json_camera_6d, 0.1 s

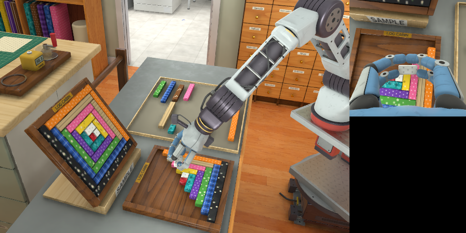R -1 127 1015, -54 64 55, 15 -56 81, 0, tips 18 -9 130, 18 4 130, -18 26 130, -18 -26 130. Base. Camera 758, 2 -82 -58
{"arm": {"position": [-0.001, 0.127, 1.015], "rotation": [-0.829, -0.518, -0.208, 0.149, -0.565, 0.812], "gripper": 0.000, "thumb": [0.018, -0.009, 0.130], "index": [0.018, 0.004, 0.130], "middle": [-0.018, 0.026, 0.130], "ring": [-0.018, -0.026, 0.130]}, "base": [0.000, 0.000, 0.000]}

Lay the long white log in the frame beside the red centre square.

{"arm": {"position": [-0.008, 0.148, 0.998], "rotation": [-0.818, -0.558, -0.136, 0.246, -0.554, 0.795], "gripper": 0.000, "thumb": [0.018, -0.008, 0.129], "index": [0.018, 0.002, 0.128], "middle": [-0.018, 0.023, 0.129], "ring": [-0.018, -0.023, 0.129]}, "base": [0.000, 0.000, 0.000]}
